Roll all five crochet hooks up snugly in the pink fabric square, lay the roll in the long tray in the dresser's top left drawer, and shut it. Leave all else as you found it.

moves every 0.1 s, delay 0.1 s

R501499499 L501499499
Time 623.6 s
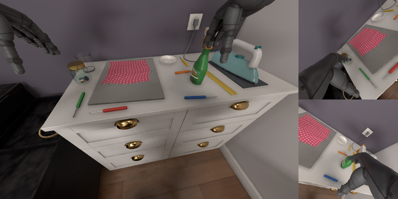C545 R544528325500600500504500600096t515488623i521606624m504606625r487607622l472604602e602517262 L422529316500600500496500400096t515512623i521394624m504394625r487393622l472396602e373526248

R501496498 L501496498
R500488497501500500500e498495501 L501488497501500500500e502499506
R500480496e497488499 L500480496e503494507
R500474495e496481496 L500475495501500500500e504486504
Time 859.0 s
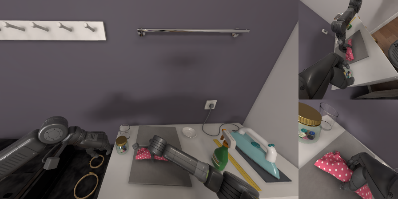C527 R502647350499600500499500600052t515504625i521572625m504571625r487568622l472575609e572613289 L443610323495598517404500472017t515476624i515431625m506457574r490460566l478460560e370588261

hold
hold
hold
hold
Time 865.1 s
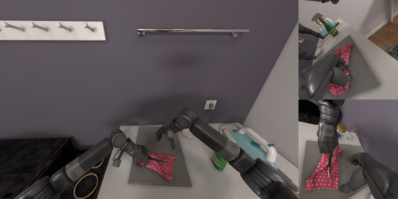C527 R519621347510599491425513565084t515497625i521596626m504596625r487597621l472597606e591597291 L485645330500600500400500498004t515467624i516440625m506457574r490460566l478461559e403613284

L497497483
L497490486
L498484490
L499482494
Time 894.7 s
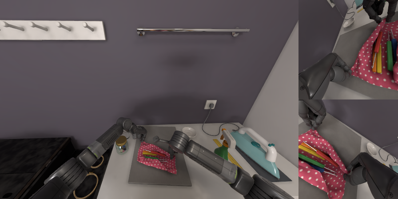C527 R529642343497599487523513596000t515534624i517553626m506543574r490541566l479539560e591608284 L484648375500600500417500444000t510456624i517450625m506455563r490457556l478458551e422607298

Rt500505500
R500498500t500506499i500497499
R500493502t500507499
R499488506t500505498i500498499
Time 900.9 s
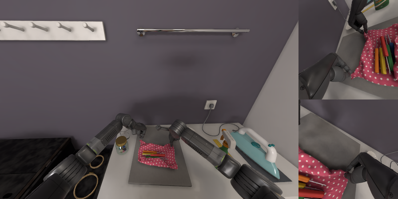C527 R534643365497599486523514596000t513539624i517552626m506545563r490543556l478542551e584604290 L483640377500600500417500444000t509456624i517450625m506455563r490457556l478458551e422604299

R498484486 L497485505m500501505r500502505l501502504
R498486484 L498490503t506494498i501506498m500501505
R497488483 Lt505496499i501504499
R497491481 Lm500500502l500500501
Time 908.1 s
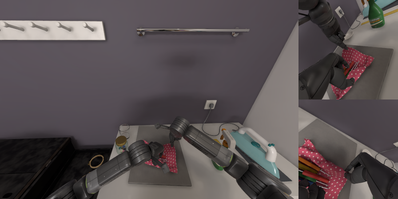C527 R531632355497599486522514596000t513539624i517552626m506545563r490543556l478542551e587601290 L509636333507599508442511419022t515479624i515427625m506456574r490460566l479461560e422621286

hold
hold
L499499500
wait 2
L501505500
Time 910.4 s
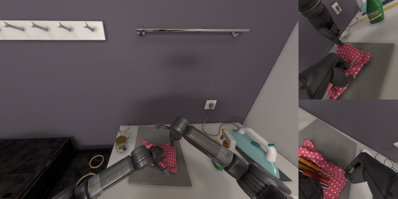C527 R531632355497599486522514596000t513539624i517552626m506545563r490543556l478542551e588601290 L510645334506599509441510420008t515469624i515437626m506456574r490460566l479461560e423624283

Lt500495500i501506500
Lt500495500i501506500
Lt500495500i501506500
Lt500495500i501506499
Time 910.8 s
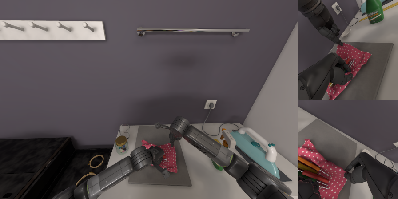C527 R531632355497599486522514596000t513539624i517552626m506545563r490543556l478542551e588601290 L510645334506599509441510420000t515464625i516444626m506456574r490460566l479461560e422624283

L500498499t500495500i501506499
L499495497499501500500t500493499i501506498
L498491494497501502500t500492499
L498491492496500503500t500493498
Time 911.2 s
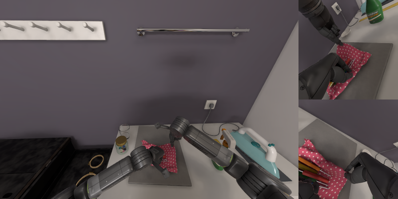C527 R531632355497599486522514596000t513539624i517552626m506545563r490543556l478542551e588601290 L510644333506600508441510420000t515462626i517449626m506456574r490460566l479461560e422624283

L499492491496500503500t501485496i501510496m500500498r500500498l500500498
L499495490496500503500t502480494i502515494m500500497r500500497l501500497
L499496490497500502500t503478493i503516493m500500497r500500497
L499498493498500501500m500500497r500500497l501499497
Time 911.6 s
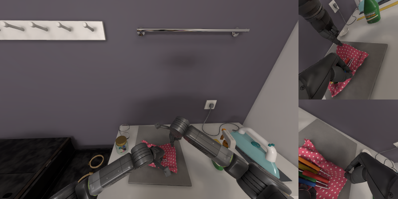C527 R531632355497599486522514596000t513539624i517552626m506545563r490543556l478542551e588601290 L509641330502600503441503420000t514462626i517451625m506456573r490460565l478461558e424622285

L499499497499500501500i502517493m500500497r500500497
Lm500500497r500500497l500500498
Lm500500497r500500497l500500498
Lt503479493m500500497l500500498
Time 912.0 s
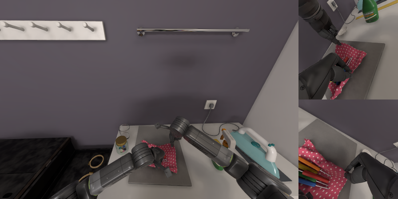C527 R531632355497599486522514596000t513539624i517552626m506545563r490543556l478542551e588601290 L509641328500600500441500419000t514461626i517450625m506456569r490460560l479460555e424622286

Lm500500497r500499498l500499498
Lm500500497r500499498l500499498
hold
Lm500499498r500499499l500499499
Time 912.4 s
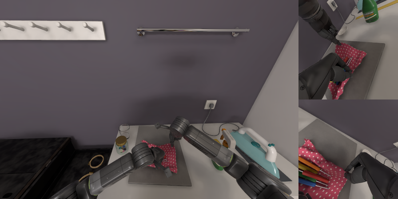C527 R531632355497599486522514596000t513539624i517552626m506545563r490543556l478542551e588601290 L509641328500600500441500419000t514461626i518450625m506456565r490459558l478459552e424622286

R500500497 L500499496
R499502491 L499499491500501500500r499499499
R499503486 L499500486500502500500r499499499
R499504484500499499500 L498500484500502500500r500499499
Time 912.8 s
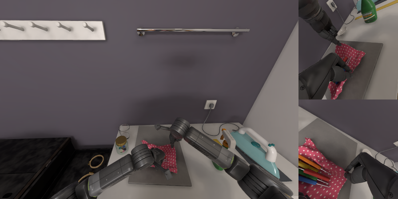C527 R531633353497599486522514596000t513539624i517552626m506545563r490543556l478542551e588602289 L508641326500600500440500420000t514461626i518450625m506455563r490458556l478458551e424623285

R499504485 L498500484500502500500
R499504486500500500500 L498500485500502500500r500499500
R500504485 L499500485500503500500
R500504485 L499499485e494500497
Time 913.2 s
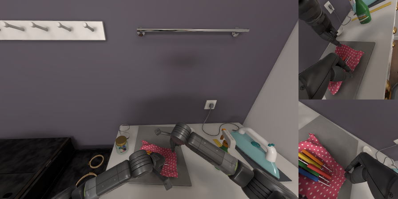C527 R531634348497599487522514597000t513539624i517552626m506545563r490543556l478542551e590604287 L508641320500600500438500422000t514461626i518450625m506455563r490457556l478458551e422624283

R499503485 L499500485500502500500
R499504485 L499500485500502500500
R500503488 L498500488500502500500
hold
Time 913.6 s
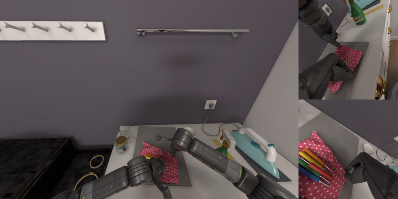C527 R531637341497599487522514597000t513539624i517552626m506545563r490543556l478542551e592606284 L508642314500600500435500424000t514461626i518450625m506455563r490457556l478458551e421625282

R499499498 L499499498
L500499499
hold
hold
R500501494 L500498494499501501500
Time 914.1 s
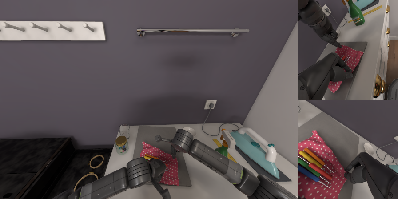C527 R531637340497599486522514597000t513539624i517552626m506545563r490543556l478542551e593607283 L508642313500600500434500424000t514461626i518450625m506455563r490457556l478458551e420625281

R500502490499500500500 L500498490498503502500
R501503488 L501497488497504502500
R501502488499500500500 L500497487497503502500
R501502488499500501500 L500497487497503502500
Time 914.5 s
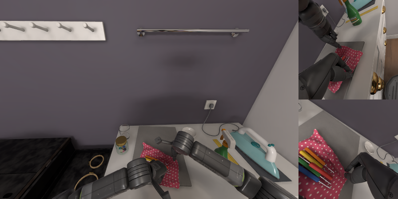C527 R531638337497599486522515596000t513539624i517552626m506545563r490543556l478542551e594608282 L508642310498600498432497427000t513461626i518450625m506455563r490457556l478458551e421625282

R501502488499500501500 L500498488497503503500
R501503489499500500500 L501498488498503503500
R501503490498500500500e504499497 L501497489498503502500
R500501493e504498499 L500498493
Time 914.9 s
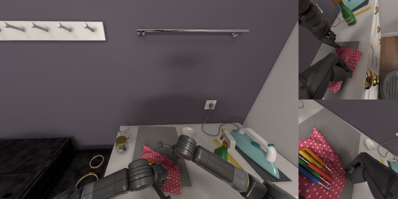C527 R532640332496599484522516596000t513539624i517552626m506545563r490543556l478542551e595609280 L508641305494600494429491430000t513460626i518450625m506455563r490457556l478458551e423625283

hold
hold
hold
hold
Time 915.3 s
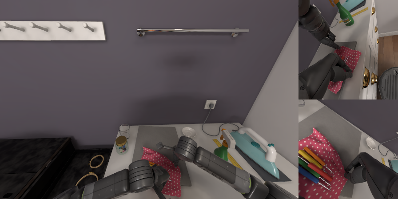C527 R532640331496598483522518596000t513539624i517552626m506545563r490543556l478542551e596609279 L508641303493599493428490431000t513460626i518450625m506455563r490457556l478458551e423625283

hold
hold
R499499500
hold
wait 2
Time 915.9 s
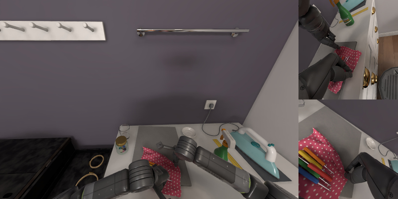C527 R532640331496598483522518596000t513539624i517552626m506545563r490543556l478542551e596608280 L508641303493599493428490431000t513460626i518450625m506455563r490457556l478458551e423625283

Rt503513496i502487495m500500501r500499501l500500501
Rt502502498i500499498m500499505r500498503l500500503
Rt502490500i499513500m500500506r500499505l501498507
Rt502486500i498517500m500498508r500499505l501498504
Rt501486501i498517500m500500506l500499502
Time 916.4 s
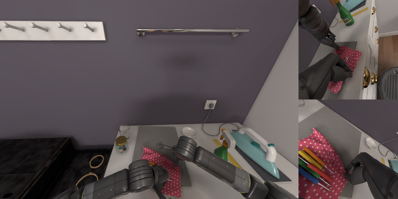C527 R532640331496598483522518596002t514534624i516558625m506544568r490542560l478540555e596608280 L508641303493599493428490431000t513460626i518450625m506455563r490457556l478458551e423625283

Ri499508500m500499504r500500502l500500502
Rt500498500i500502500m500500502r500500502
Rr500500502
Rr500500502l500500501
hold
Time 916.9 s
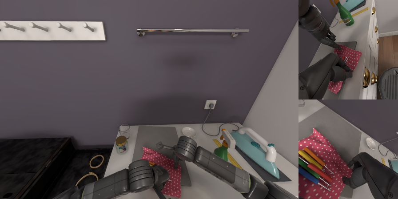C527 R532640331496598483522518596017t515525624i515569625m507543574r490541564l478540558e596608280 L508641303493599493428490431000t513460626i518450625m506455563r490457556l478458551e423625283

Rr500499501
Rr500499501l501500501
R499494500r500499501
R499486502l501499501
R499481505501499500500
R500482507501496500500
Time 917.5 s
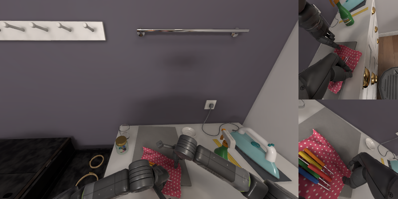C527 R532638331496598483522518596017t515525624i515569625m506543574r490540566l479539559e596608281 L508641303493599493428490431000t513460626i518450625m506455563r490457556l478458551e423625283

R500486510500491500500
R500491513500486500500
R499496514501483500500
R499497514502482500500
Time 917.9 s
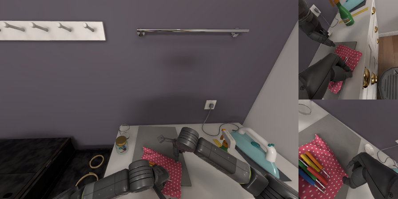C527 R532632336498599483510517598017t515525624i515569625m506543574r490540566l479539560e596604283 L508641303493599493428490431000t513460626i518450625m506455563r490457556l478458551e423625283

R499498514501482500500
R500497514501481500500
R500497514501481501500
R499498514501482501500
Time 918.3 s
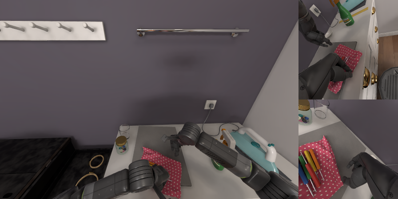C527 R532631342503599484482516597017t515525624i515569625m506543574r490540566l479539560e598601284 L508641303493599493428490431000t513460626i518450625m506455563r490457556l478458551e423625283

R499498514502482500500
R499497514502482500500
R499498513501482500500
R500500513501481500500
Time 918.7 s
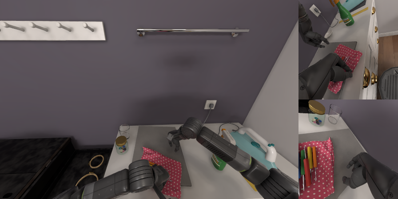C527 R532631349506599487457514589017t515525624i515569625m506543574r490540566l479539560e598599285 L508641303493599493428490431000t513460626i518450625m506455563r490457556l478458551e423625283

R500501513501481500500
R500502512500481500500
R500504511500482500500
R500504511501482500500
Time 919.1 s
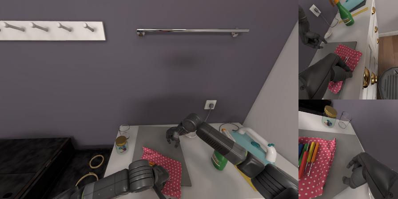C527 R532632355509599490433514573017t515525624i515569625m506543574r490540566l479539560e596597287 L508641303493599493428490431000t513460626i518450625m506455563r490457556l478458551e423625283

R500504511501481500500
R500504511500481500500
R500504511500482500500
R501504511500482500500
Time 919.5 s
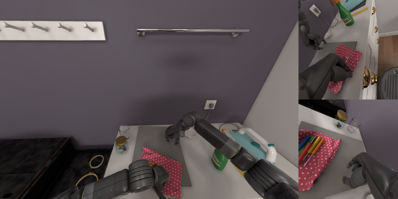C527 R533634360512599493416514552017t515525624i515569625m507543574r490540566l479539560e592596291 L508641303493599493428490431000t513460626i518450625m506455563r490457556l478458551e423625283

R501504511501481500500
R500504511501482500500
R500503510500484500500
R500502507500488499500
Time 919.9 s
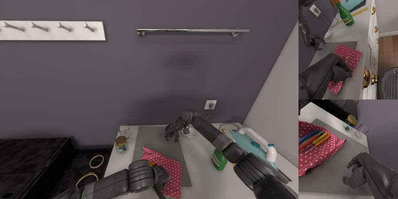C527 R533636366513599497405513528017t515525624i515569625m506543574r490540566l479539560e585594295 L508641303493599493428490431000t513460626i518450625m506455563r490457556l478458551e423625282

R500501504501493499500
hold
R500499499500499500500
hold
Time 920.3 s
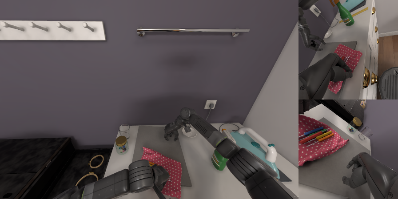C527 R534637368514599498402514516017t515525624i515569625m506543574r490540566l479539560e581592298 L508641303493599493428490431000t513460626i518450625m506455563r490457556l478458551e423625282

hold
hold
L499495503
L499491506
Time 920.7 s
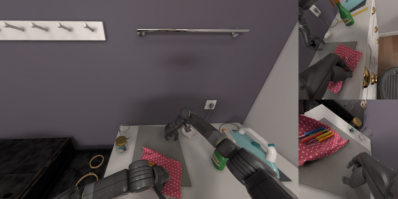C527 R534637368514599498402514516017t515525624i515569625m506543574r490540566l479539560e581592298 L508641303493599493428490431000t513460626i518450625m506455563r490457556l478458551e423625282

L499490508501500499500
L498491508
L498490508501500499500
L498490508502499499500
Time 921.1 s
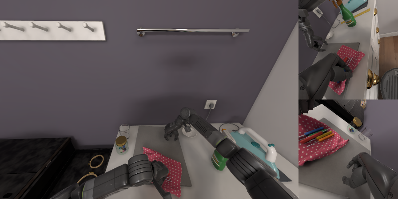C527 R534637368514599498402514516017t515525624i515569625m506543574r490540566l479539560e581592298 L507637306494600493428491431000t513460626i518450625m506455563r490457556l478458551e423623284

L498491509
L498492509501500499500
L498493509501500498500
L497493510502500498500
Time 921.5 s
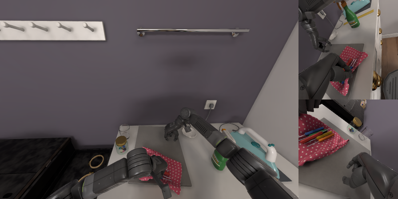C527 R534637368514599498402514516017t515525624i515569625m506543574r490540566l479539560e581592298 L507634310495600495428493431000t513460626i518451625m506455563r490457556l478458551e423621286

L497493510502500498500
L497493510502500498500
L498493509502500499500
L498493509502500499500
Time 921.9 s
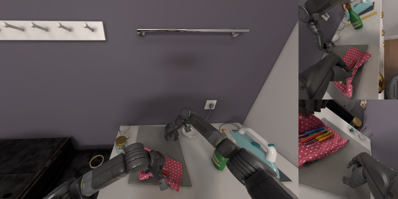C527 R534637368514599498402514516017t515525624i515569625m506543574r490540566l479539560e581592298 L506631315498600498428497431000t513460626i518451625m506455563r490457556l478458551e421620287

L498492509
L497491509501500499500
L497490508
L497491506
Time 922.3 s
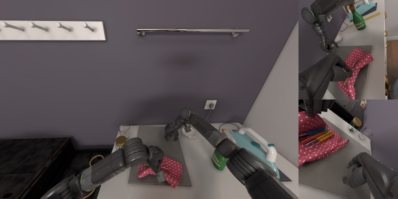C527 R534637368514599498402514516017t515525624i515569625m506543574r490540566l479539560e581592298 L505628320499600500428499431000t513460626i518451625m506455563r490457556l478458551e421618289

L498494503
hold
hold
hold
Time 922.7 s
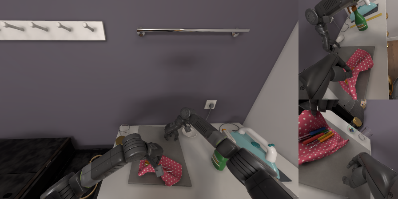C527 R534637368514599498402514516017t515525624i515569625m507543574r490540566l479539560e581592298 L505626322499600500428499431000t513460626i518451625m506455563r490457556l478458551e421617290

hold
hold
hold
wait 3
L499497502
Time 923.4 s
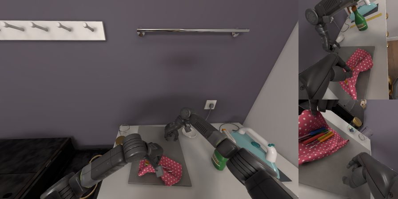C527 R534637368514599498402514516017t515525624i515569625m507543574r490540566l479539560e581592298 L505626322499600500428499431000t513460626i518451625m506455563r490457556l478458551e421617290

L498495505
L497494506500500499500
L497494506
L497494506
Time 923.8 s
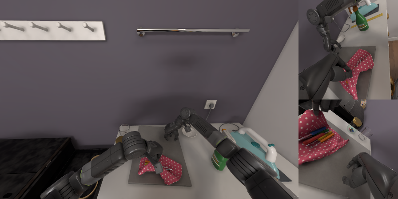C527 R534637368514599498402514516017t515525624i515569625m507543574r490540566l479539560e581592298 L504625323500600500428500431000t513460626i518451625m506455563r490457556l478458551e421616291

L498495506
L497496507501500500500
L497496507
L497496507
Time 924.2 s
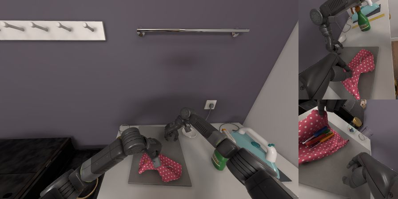C527 R534637368514599498402514516017t515525624i515569625m506543574r490540566l479539560e581592298 L503623327500600500428500431000t513460626i518451625m506455563r490457556l478458551e420614292

L498497506
L498498503
hold
hold
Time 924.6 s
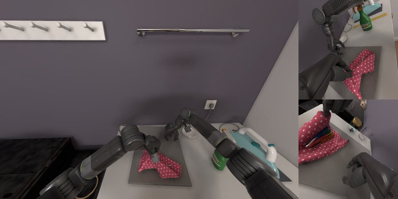C527 R534637368514599498402514516017t515525624i515569625m506543574r490540566l479539560e581592298 L502622329500600500428500431000t513460626i518451625m506455563r490457556l478458551e420613292

hold
hold
hold
hold
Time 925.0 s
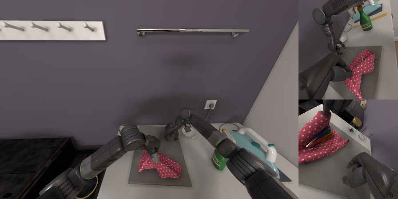C527 R534637368514599498402514516017t515525624i515569625m506543574r490540566l479539560e581592298 L502622329500600500428500431000t513460626i518451625m506455563r490457556l478458551e420613292

hold
hold
hold
hold
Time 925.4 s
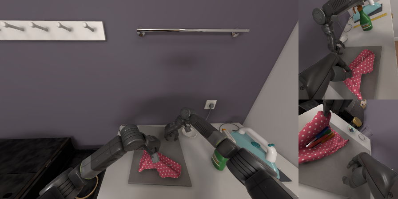C527 R534637368514599498402514516017t515525624i515569625m506543574r490540566l479539560e581592298 L502622329500600500428500431000t513460626i518451625m506455563r490457556l478458551e420613292

L499499502
L499499505
L498498506
L498498506
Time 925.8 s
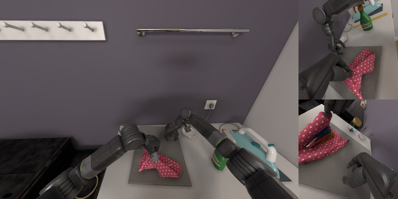C527 R534637368514599498402514516017t515525624i515569625m506543574r490540566l479539560e581592298 L502622331500600500428500431000t513460626i518451625m506455563r490457556l478458551e420613292

L498499506
L499499505
L499499503
hold
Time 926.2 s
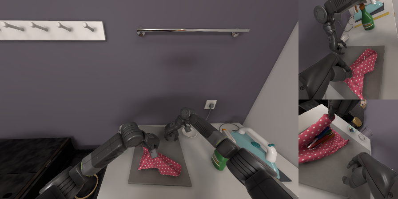C527 R534637368514599498402514516017t515525624i515569625m506543574r490540566l479539560e581592298 L502622333500600500428500431000t513460626i518451625m506455563r490457556l478458551e420612293

hold
hold
hold
hold
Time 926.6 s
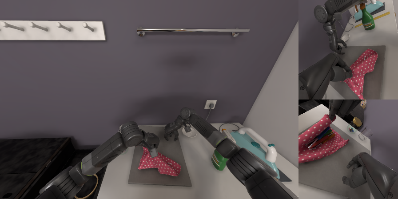C527 R534637368514599498402514516017t515525624i515569625m506543574r490540566l479539560e581592298 L501622334500600500428500431000t513460626i518451625m506455563r490457556l478458551e420612293

hold
hold
hold
L501501494
L502503489
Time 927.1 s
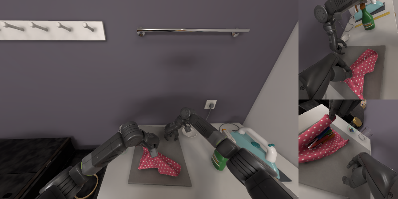C527 R534637368514599498402514516017t515525624i515569625m506543574r490540566l479539560e581592298 L501622334500600500428500431000t513460626i518451625m506455563r490457556l478458551e420612293

L502504487499499500500
L502504487
L502505487
L502504488
